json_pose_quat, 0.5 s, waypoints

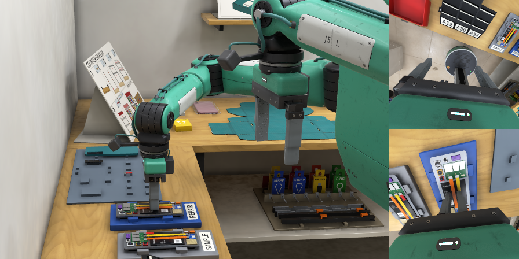R 542 -273 42, 0 0 -100, -16 -99 0, 15. L 449 203 333, 0 0 -100, 0 -100 0, 110. Camera 845 1102 649, -27 -92 -29, -96 28 1
{"right": {"position": [0.542, -0.273, 0.042], "rotation": [0.001, 0.997, -0.082, 0.001], "gripper": 0.015}, "left": {"position": [0.449, 0.203, 0.333], "rotation": [0.000, -1.000, 0.000, 0.001], "gripper": 0.110}}

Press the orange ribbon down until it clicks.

{"right": {"position": [0.544, -0.274, 0.052], "rotation": [0.001, 0.996, -0.091, 0.000]}}
